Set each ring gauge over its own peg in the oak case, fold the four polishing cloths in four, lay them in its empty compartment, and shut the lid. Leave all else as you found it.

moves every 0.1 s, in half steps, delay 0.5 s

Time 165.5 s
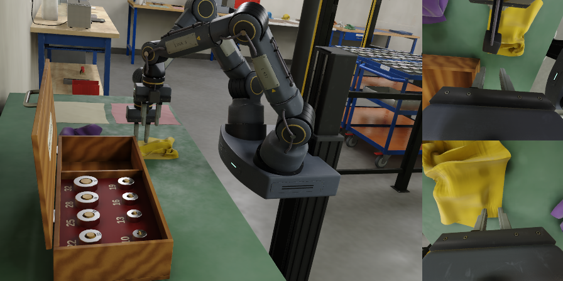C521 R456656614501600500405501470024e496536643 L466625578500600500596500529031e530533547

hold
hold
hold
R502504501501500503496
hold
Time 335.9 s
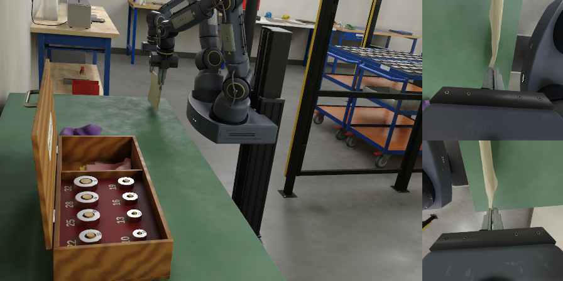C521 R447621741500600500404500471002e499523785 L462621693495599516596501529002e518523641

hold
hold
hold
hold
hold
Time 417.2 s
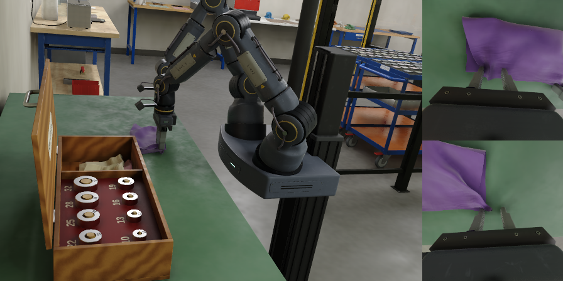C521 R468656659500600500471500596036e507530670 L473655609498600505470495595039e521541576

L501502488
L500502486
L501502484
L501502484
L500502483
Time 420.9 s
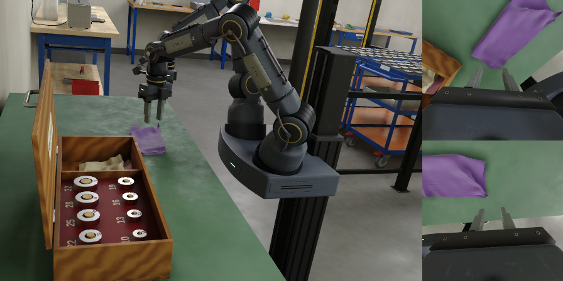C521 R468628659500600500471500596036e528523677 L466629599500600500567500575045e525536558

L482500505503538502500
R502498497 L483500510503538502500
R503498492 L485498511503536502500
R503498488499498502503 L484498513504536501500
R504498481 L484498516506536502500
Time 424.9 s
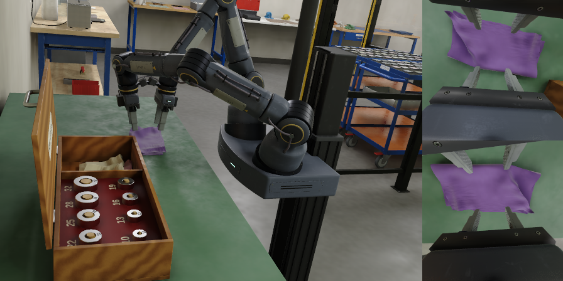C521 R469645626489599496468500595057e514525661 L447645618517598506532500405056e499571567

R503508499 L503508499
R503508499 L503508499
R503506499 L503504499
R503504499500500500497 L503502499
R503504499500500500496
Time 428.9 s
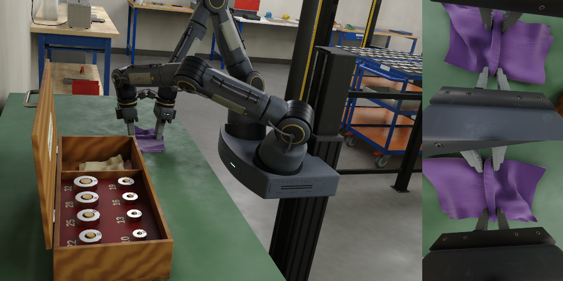C521 R469655626488599496470500595019e505529653 L447655619516599505531500405018e497577568

hold
R502504501501498498495 L504504501500500500496
hold
R503504499500500500500
hold
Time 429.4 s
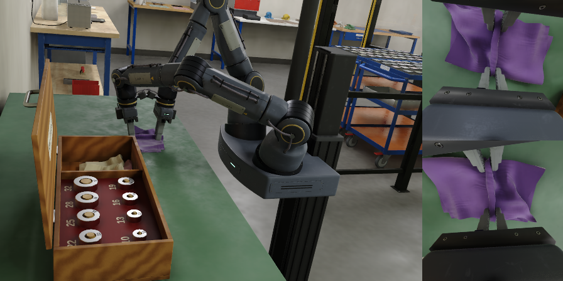C521 R469655625488599496470500595014e505529653 L447655619516599506531500405012e497577568

hold
hold
R502504501502500501508 L502504501501500498497
hold
R503504499500500500500
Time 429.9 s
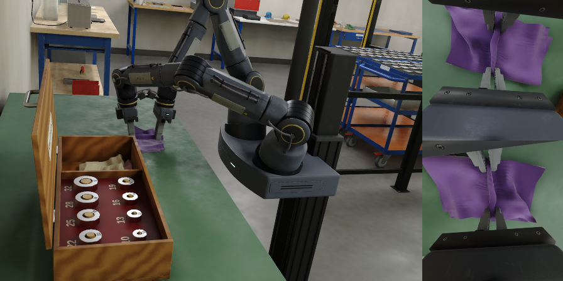C521 R469655625489599496470500595012e505529653 L447655619516599505531500405008e497577568

hold
L503504499
hold
hold
L503504499500500500508
hold
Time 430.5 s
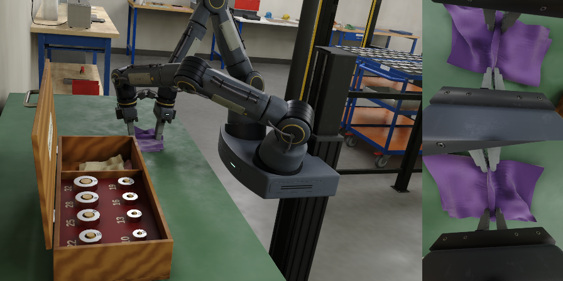C521 R469655625488599496470500595013e505529653 L447655619516598506531500405004e497577568

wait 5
L503502499
hold
R502502501
L503500499
R503500499
hold
L503498499
R504498501
hold
R503500499
hold
L501498498
R503500499500500500506
hold
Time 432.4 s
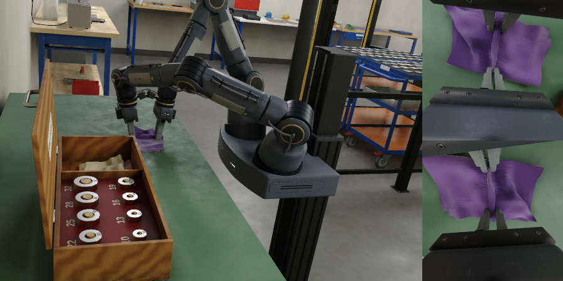C521 R469655626488599496470500595013e505529653 L447655619517598506531500405004e497577568

hold
hold
R503498499500500500506
hold
R503500499
hold
hold
R503500499500500500504
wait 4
R503498499502500501490
R503496499502500501504
R502494497500502500507
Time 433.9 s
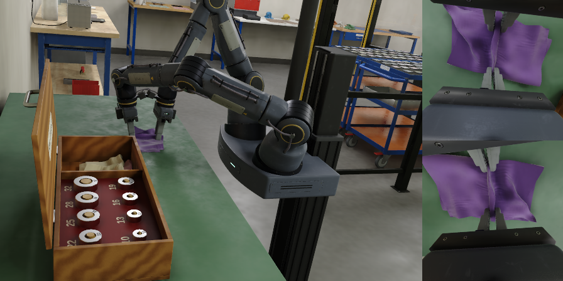C521 R469655626489599496470500595012e505529653 L447655619517598506531500405004e497577568

R503494495500506500512
R505496493500508500500
R504498491500508500510
R504498491500508500500
R505498493500506500500
hold
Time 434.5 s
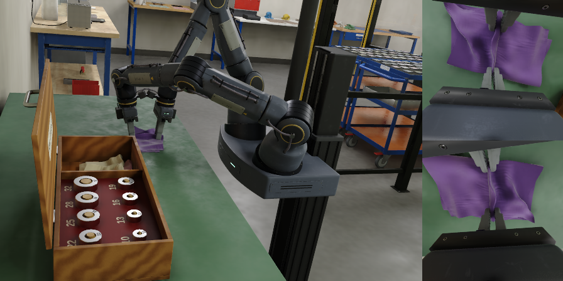C521 R469654625488599497471500596012e506528653 L447655619517598506531500405004e497577568

R501500498
R501502498
R501504498
R503506499
R503506499
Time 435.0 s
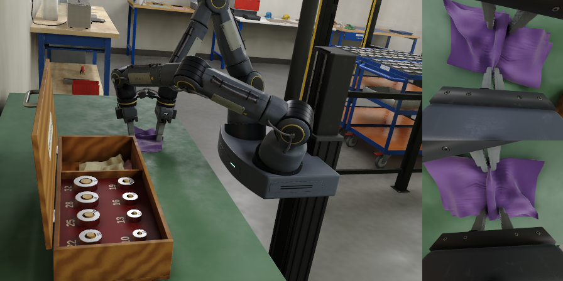C521 R470654624488599498477500597030e506528651 L447655619516598506531500405004e497577568

hold
hold
R503504499
hold
hold
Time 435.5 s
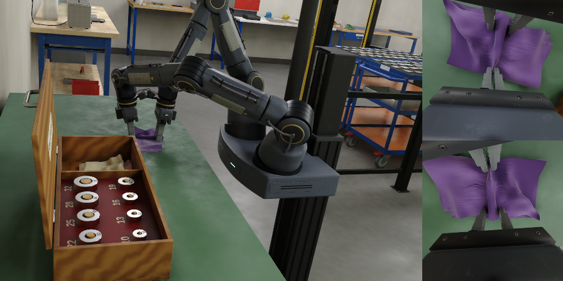C521 R470655624488599497477500597030e506529650 L447655619516598506531500405004e497577568

R503504499500500500492
hold
hold
hold
R503504499500500500495
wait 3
R503504499500500500494
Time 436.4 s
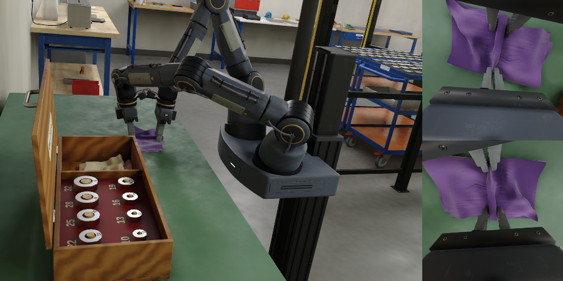C521 R470655624488599497477500597022e506529650 L447655619517598506531500405004e497577568

hold
hold
hold
R503504499500500500495
hold
hold
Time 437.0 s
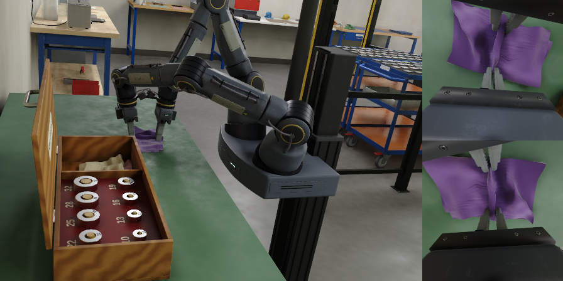C521 R470655624488599497477500597013e505529650 L447655619517598506531500405004e497577568

hold
hold
hold
R503504499502500501510
R503504499502500501508
R503504499500500500500
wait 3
R502504501500500500508
hold
hold
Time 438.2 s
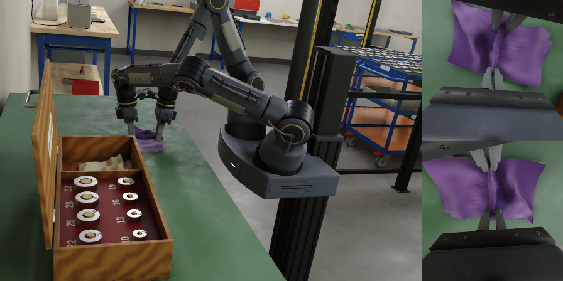C521 R470655623488599498477500597018e506529650 L447655619517598506531500405004e497577568

hold
R504504501500500500508
hold
hold
hold
R503504499500500500508
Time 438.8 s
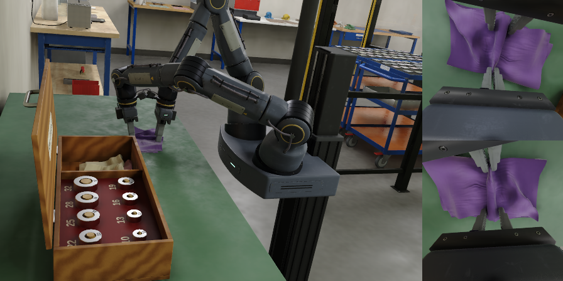C521 R469655624488599497477500597028e505529650 L447655619517598506531500405004e497577568

hold
hold
hold
R504504501500500500509
hold
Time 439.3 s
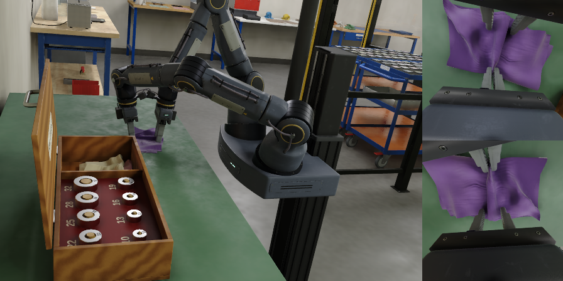C521 R469655624488599497477500597036e506529650 L447655619517598506531500405004e497577568

hold
hold
hold
hold
R503500502
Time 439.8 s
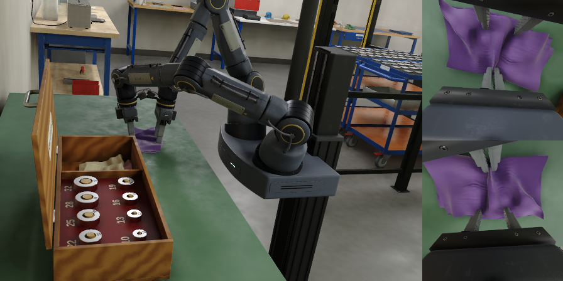C521 R470655623488599497477500597052e506529650 L447655619517598506531500405004e497577568

R502498501
R504494498
R503492495502500501503
R503494492
R501496488500500500500
R502498489
R502502494
R502504497
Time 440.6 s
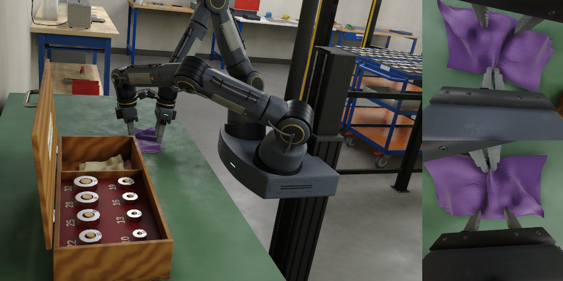C521 R470655624488599497477500597052e506528651 L447655619517598506531500405004e497577568

R501504498
R503504499
R503504499
R503504499
hold
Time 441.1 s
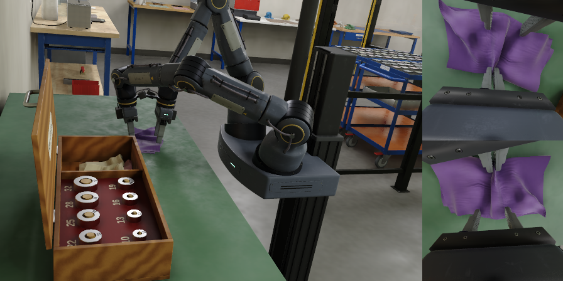C521 R470654622488599497477500597055e506528649 L447655619517598506531500405004e497577568

hold
R503504499500500500493
hold
hold
hold
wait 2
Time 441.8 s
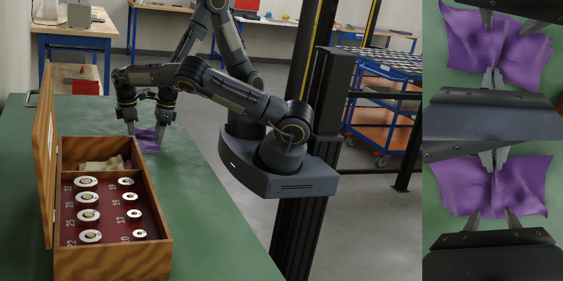C521 R470655621488599497477500597055e506529648 L447655619517598506531500405004e497577568

R503504499500500500494
hold
hold
hold
R502504501500500500493
hold
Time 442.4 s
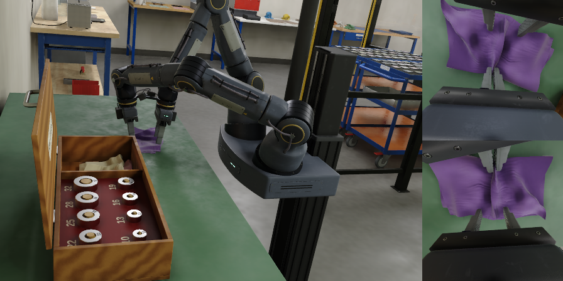C521 R470655621488599497477500597043e506529648 L447655619517598506531500405004e497577568

R503504499
hold
R503504499500500500495
hold
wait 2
R503504499500500500493
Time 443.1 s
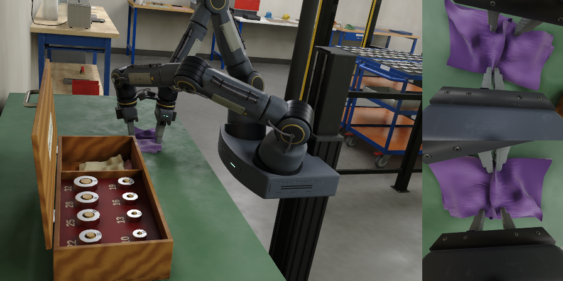C521 R470655621488599498477500597036e506529648 L447655619517598506531500405004e497577568

hold
hold
hold
R503504499500500500493
hold
hold
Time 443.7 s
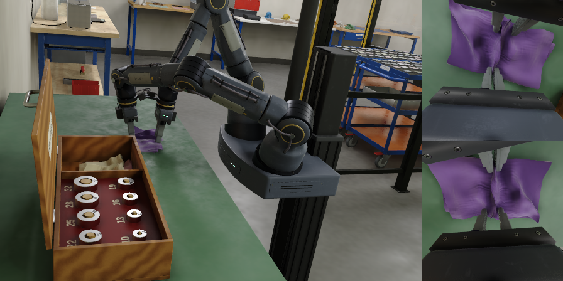C521 R470655621488599498477500597025e506529648 L447655619517598506531500405004e497577568

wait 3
R503504499500500500494
hold
R503504499500500500494
hold
R503504499500500500496
hold
hold
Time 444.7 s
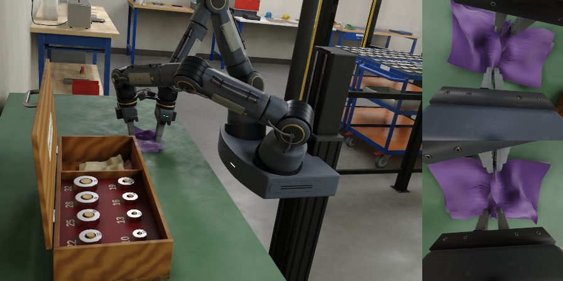C521 R470655621488599498477499597019e506529648 L447655619517598506531500405004e497577568

hold
hold
hold
R503504499498500499497
hold
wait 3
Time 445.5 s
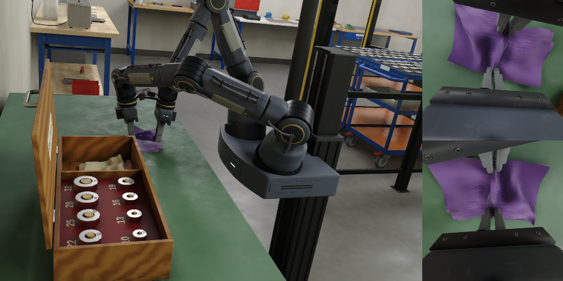C521 R469655621488599498477499597009e506529648 L447655619517598506531500405004e497577568

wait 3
R503500499 L503494499
R503496499 L503490499
R503490499 L503486499
R503484499 L501484498
R503480499502502501500 L501482498500504500500
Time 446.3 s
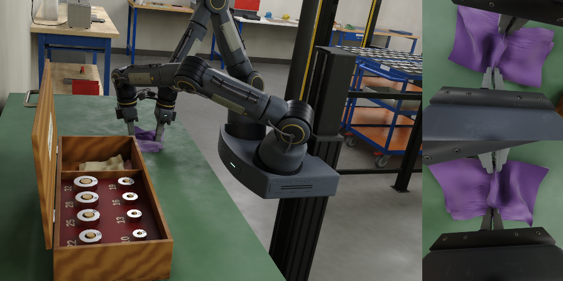C521 R469655621488599497477500597004e505529649 L447655619517598506531500405004e497577568

R503478499502504501500 L503480499500506500500
R503478499500504500500 L503478499499510502500
R503478502500506500500 L501478498499512502500
R502480501500506500500 L501482498500512500500
R502484501500506500500 L503484499500512500500
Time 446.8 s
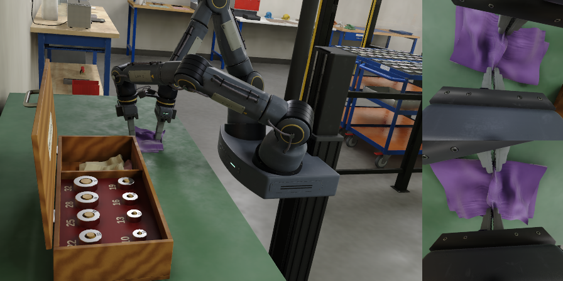C521 R470653622488599497477500597004e507528651 L447652619517598506531500405004e497576568

R502486501500504500500 L503486499500510500500
R502488501500504500500 L503490499500508500500
L501494498
hold
hold
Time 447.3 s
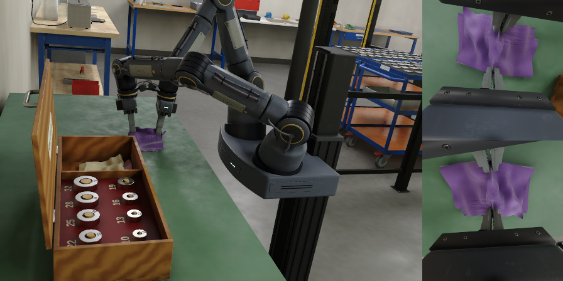C521 R469647622488599498482500598004e511526653 L447647619517599503521500402004e498574569

hold
R503492499 L503492499
R503486499 L504486498
R504480498 L503478499
R504474498 L503474499
R503470499 L503470499
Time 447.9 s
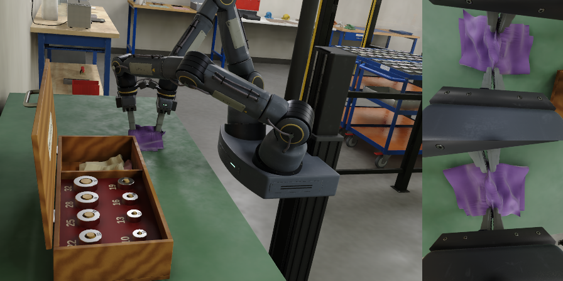C521 R469646622488599498485500599004e513525655 L447645619517598503516500401004e498574570

R501468498 L501466498
R501464498 L501464498
R503460499 L504462498
R503458499 L503456499
R503456499 L503454499
